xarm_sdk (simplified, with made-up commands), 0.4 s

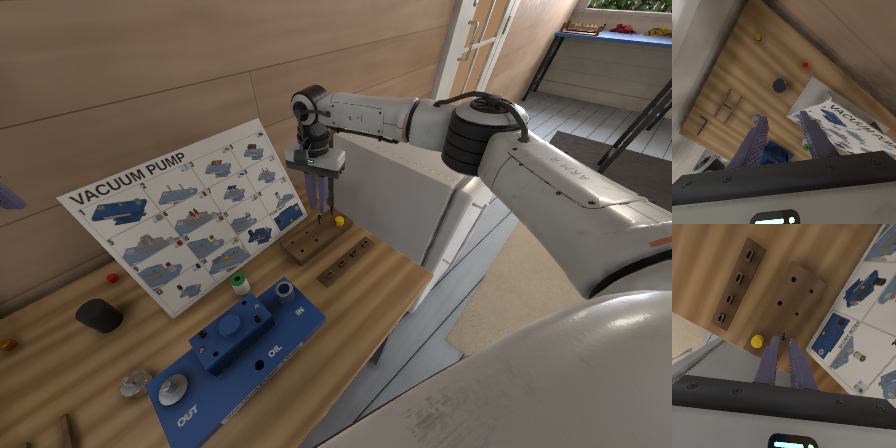R 606 -198 872, 0 0 -100, 72 70 0, 17. L 540 282 1087, 0 0 -100, 91 -41 0, 54. Base. Camera 143 -34 1308, 63 -29 -72, -42 -91 0
right.set_servo_cartesian([605.6, -198.4, 872.1, -179.9, 0.1, 134.1])
right.set_gripper_position(115)
left.set_servo_cartesian([539.7, 282.1, 1087.5, 180.0, 0.1, 65.6])
left.set_gripper_position(362)
base.move(0.0, 0.0, 0.0)

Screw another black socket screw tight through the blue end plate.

right.set_servo_cartesian([603.7, -199.2, 846.9, -179.9, 0.1, 134.0])
right.set_gripper_position(148)
base.move(-0.2, 0.0, 0.0)
